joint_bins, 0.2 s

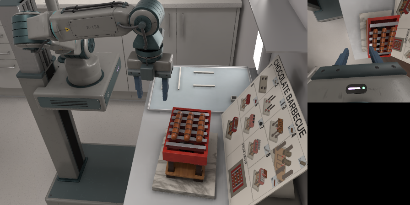R joints -87 -57 -85 82 -57 98 -92, 416 -390 1134, 0 0 -100, 100 -9 0, 60. Torso joints 523. Base. Camera 521 -1031 1637, -12 76 -63, 99 12 -5

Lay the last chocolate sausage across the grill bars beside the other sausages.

done
